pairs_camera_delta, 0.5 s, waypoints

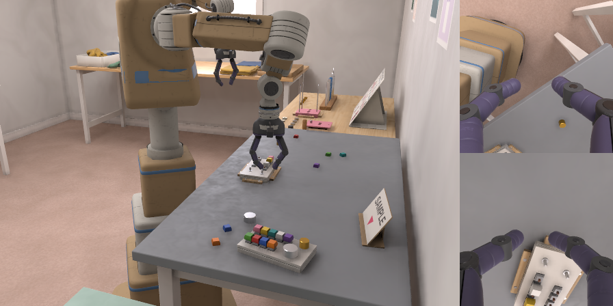R 114 35 1239, 1 94 34, -100 -2 8, 25, tips 0 -21 146, 0 20 147. L -16 -301 1756, 0 94 35, 83 -20 53, 32, tips 0 24 147, 0 -24 147. Base. Camera 1378, -1 -94 -34

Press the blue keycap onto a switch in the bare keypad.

R: position x=-82 y=+62 z=-166 rotation rx=-0.4 ry=-15.8 rz=-5.3 grip=+1 thumb thumb_x=+0 thumb_y=+0 thumb_z=+0 index index_x=+0 index_y=+0 index_z=+0 | L: position x=+0 y=+0 z=+0 rotation rx=+0.1 ry=+0.0 rz=+0.0 grip=+1 index index_x=+0 index_y=+0 index_z=+0 | base forward=+0 left=+0 turn_left=+0.0
